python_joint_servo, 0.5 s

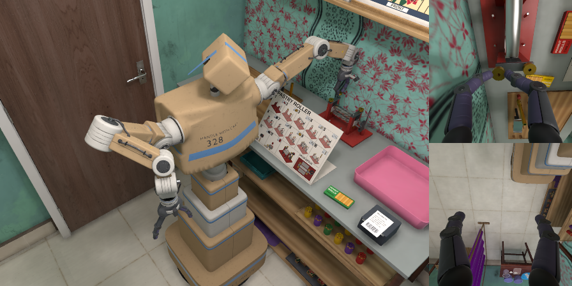R joints -13 134 16 133 -56 27 64, 274 -383 229, 0 0 -100, 0 100 0, 126, tips 0 -74 146, 0 74 147. L joints -5 116 -71 55 -22 59 168, 75 801 181, 0 1 -100, -1 -100 -1, 19, tips 0 15 145, 0 -21 146. Torso joints 503. Base. Camera 961 -687 1345, -58 42 -69, 60 80 -2
right.servo_j([-0.229, 2.337, 0.280, 2.324, -0.982, 0.480, 1.111])
right.gripper.move(0.126)
right.move_thumb(0.000, -0.074, 0.146)
right.move_index(0.000, 0.074, 0.147)
left.servo_j([-0.087, 2.030, -1.238, 0.956, -0.387, 1.037, 2.939])
left.gripper.move(0.019)
left.move_thumb(0.000, 0.015, 0.145)
left.move_index(0.000, -0.021, 0.146)
torso.move(0.503)
base.move(0.000, 0.000, 0.000)

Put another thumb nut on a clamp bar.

left.servo_j([-0.083, 2.031, -1.239, 0.964, -0.388, 1.029, 2.938])
left.gripper.move(0.005)
left.move_thumb(0.000, 0.003, 0.140)
left.move_index(0.000, -0.002, 0.140)
